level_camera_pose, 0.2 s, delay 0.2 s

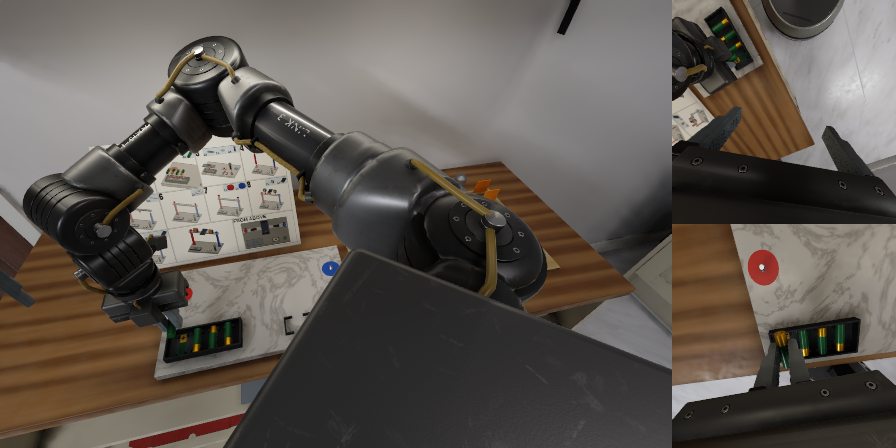R -309 534 269, -1 100 2, 96 0 28, 13. L -419 332 148, 0 100 0, -47 0 -88, 110. Base. Head -62 45. Camera 617, 0 71 70, 100 0 0
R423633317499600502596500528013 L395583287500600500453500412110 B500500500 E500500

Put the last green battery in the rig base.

R424640313500600500598500522000
